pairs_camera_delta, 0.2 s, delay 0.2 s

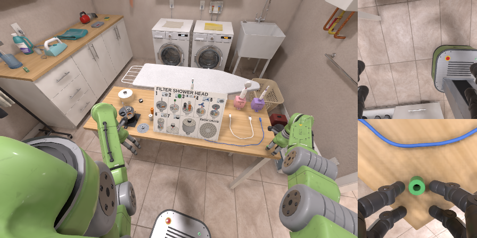R 557 176 825, 0 63 77, 75 -51 42, 29, tips 18 -23 147, 18 23 147, -18 23 147, -18 -22 147. L -282 138 716, 0 63 77, 95 25 -20, 126, tips 18 74 147, 18 -74 147, -18 -74 147, -18 74 147. Base. Camera 1629, 0 -63 -77

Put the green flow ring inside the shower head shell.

R: position x=+0 y=+0 z=+0 grip=-11 thumb thumb_x=+0 thumb_y=+5 thumb_z=+0 index index_x=+0 index_y=-5 index_z=+0 middle middle_x=+0 middle_y=-5 middle_z=+0 ring ring_x=+0 ring_y=+5 ring_z=+0 | L: position x=+0 y=+0 z=+0 grip=-18 thumb thumb_x=+0 thumb_y=-13 thumb_z=+0 index index_x=+0 index_y=+13 index_z=+0 middle middle_x=+0 middle_y=+13 middle_z=+0 ring ring_x=+0 ring_y=-13 ring_z=+0
